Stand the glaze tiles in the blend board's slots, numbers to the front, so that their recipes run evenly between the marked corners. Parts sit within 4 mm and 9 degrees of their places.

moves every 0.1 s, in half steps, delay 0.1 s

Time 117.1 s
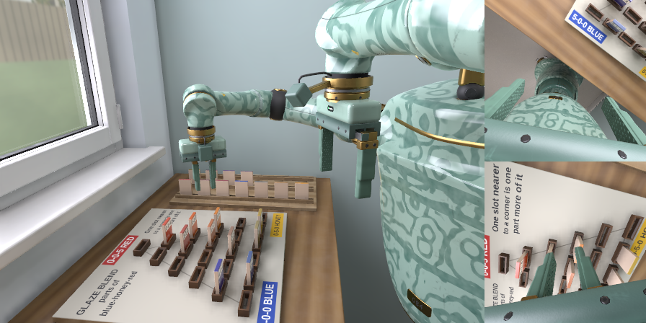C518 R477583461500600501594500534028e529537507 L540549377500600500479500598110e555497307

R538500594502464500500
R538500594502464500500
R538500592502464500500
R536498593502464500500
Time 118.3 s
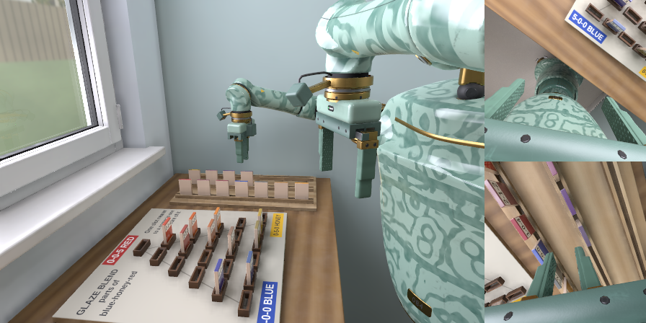C518 R501586522500600500540500592028e571547526 L541549377500600500479500598110e555497307

R513540532502470500500
R507532513500476500500
R503518503500486500500
hold
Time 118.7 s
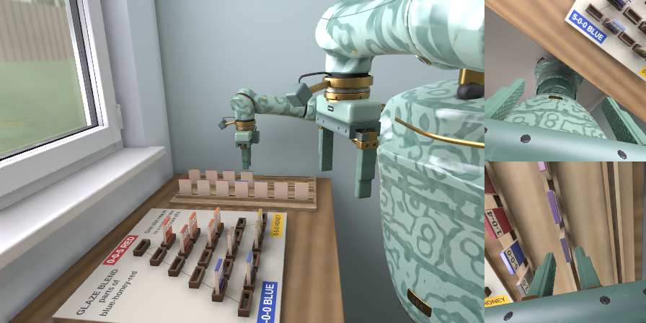C518 R504594528501600500520500598028e575548526 L541549377500600500479500598110e555497307

hold
hold
R500516500
R500534500
R500542500500500502500
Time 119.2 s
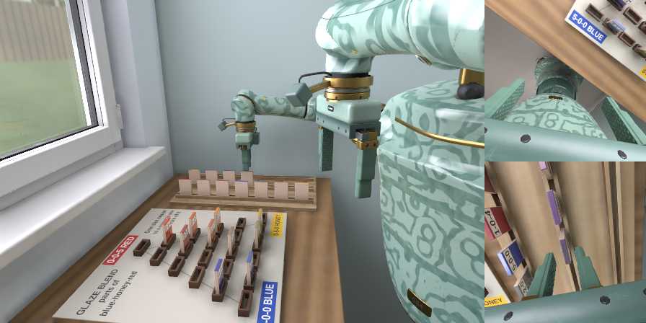C518 R504596528501600500519500598028e576548526 L541549377500600500479500598110e555497307

R500544500e504516499 Le500500500
R500534500
R500518500
R502506500
